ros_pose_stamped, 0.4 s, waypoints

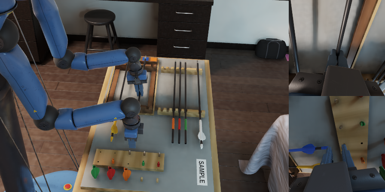R 494 -124 92, 1 19 -98, -1 -98 -19, 26. L 487 268 53, 15 1 -99, 99 0 15, 8. Base. Camera 626 -1285 1229, -6 79 -61, 100 9 1
right_pose: {position: {x: 0.4938, y: -0.1236, z: 0.0923}, orientation: {x: -0.995, y: 0.004, z: -0.006, w: 0.095}}
right_gripper: {position: 0.0262}
left_pose: {position: {x: 0.4868, y: 0.2681, z: 0.0530}, orientation: {x: 0.704, y: 0.706, z: 0.058, w: 0.050}}
left_gripper: {position: 0.0079}
base: {forward: 0.0000, left: 0.0000, turn_left: 0.000}

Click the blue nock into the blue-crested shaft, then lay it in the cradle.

right_pose: {position: {x: 0.4816, y: -0.1348, z: 0.0834}, orientation: {x: -1.000, y: -0.002, z: 0.001, w: 0.003}}
left_pose: {position: {x: 0.4868, y: 0.2681, z: 0.0538}, orientation: {x: 0.705, y: 0.705, z: 0.058, w: 0.050}}
left_gripper: {position: 0.0189}
base: {forward: 0.0004, left: -0.0001, turn_left: 0.000}
